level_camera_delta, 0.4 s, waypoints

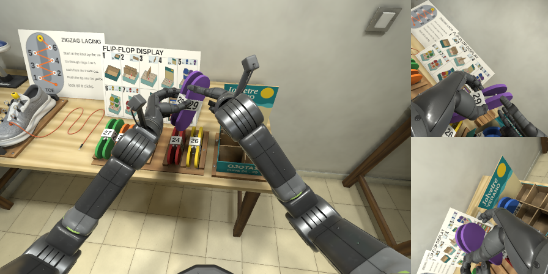R -2 329 471, -71 17 69, 65 54 53, 87, tips 15 -4 124, 24 98 125, 7 97 125, -10 40 66, -22 39 60. L -68 349 465, 77 16 62, 63 0 -78, 33, tips 15 -23 124, 23 -71 125, 7 -71 125, -10 -42 56, -22 -41 51. Base. Head 0 48. Camera 1464, 0 75 67, 100 0 0

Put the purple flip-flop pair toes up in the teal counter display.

R485504512500500500482t500511500i499493500m500492500l501501499 L499500500500500500485t502486497i499508499m500506498r500500500l500500500 B500500500
